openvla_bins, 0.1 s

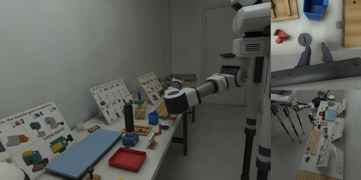R 226 161 1137, -18 93 31, 28 -25 93, 30. Base. Camera 517, -7 -97 -23

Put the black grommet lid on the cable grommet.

124 136 123 127 126 126 69 128 128 128
